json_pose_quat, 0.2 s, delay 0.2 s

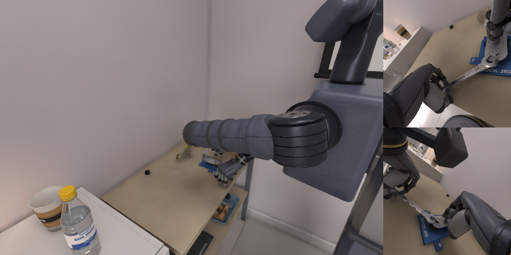R 512 -52 64, 18 48 -86, 31 80 52, 0, tips 21 44 80, 17 48 124, 6 44 74, -10 40 66, -23 39 60. L 388 30 11, 7 4 -100, -54 -84 -7, 2, tips 18 -34 106, 19 -57 108, 7 -44 66, -9 -40 59, -21 -40 53. Base. Camera -45 624 603, 68 -62 -39, -67 -74 -1
{"right": {"position": [0.512, -0.052, 0.064], "rotation": [0.047, 0.175, 0.947, 0.265], "gripper": 0.000, "thumb": [0.021, 0.044, 0.080], "index": [0.017, 0.048, 0.124], "middle": [0.006, 0.044, 0.074], "ring": [-0.010, 0.040, 0.066], "little": [-0.023, 0.039, 0.060]}, "left": {"position": [0.388, 0.030, 0.011], "rotation": [0.030, -0.959, 0.281, -0.026], "gripper": 0.002, "thumb": [0.018, -0.034, 0.106], "index": [0.019, -0.057, 0.108], "middle": [0.007, -0.044, 0.066], "ring": [-0.009, -0.040, 0.059], "little": [-0.021, -0.040, 0.053]}, "base": [0.000, 0.000, 0.000]}

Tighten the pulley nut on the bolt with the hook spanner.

{"right": {"position": [0.509, -0.050, 0.060], "rotation": [0.049, 0.174, 0.947, 0.266], "ring": [-0.010, 0.041, 0.067], "little": [-0.023, 0.038, 0.060]}, "left": {"position": [0.388, 0.030, 0.018], "rotation": [0.031, -0.959, 0.282, 0.013], "gripper": 0.000, "thumb": [0.018, -0.036, 0.105], "index": [0.019, -0.054, 0.106], "middle": [0.007, -0.045, 0.064], "ring": [-0.011, -0.042, 0.058], "little": [-0.021, -0.042, 0.052]}}
